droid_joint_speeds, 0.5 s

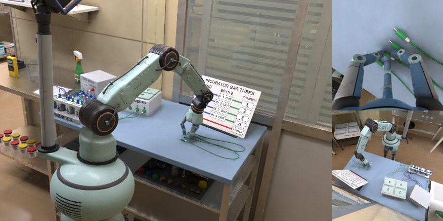R joints 26 49 83 20 52 51, 517 -196 27, 0 26 -97, -1 -97 -26, 19, tips 0 -18 146, 15 8 146, -15 9 147. Torso joints 314. Base. Camera -1013 -704 897, 84 35 -42, 41 -91 5

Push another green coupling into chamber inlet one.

[0.00, 0.03, -0.01, 0.01, -0.02, -0.01, 0.86, 0.000, 0.000, 0.000, 0.000, 0.000, 0.000, 0.000, 0.000, 0.000, 0.000, 0.000, 0.000, 0.000]
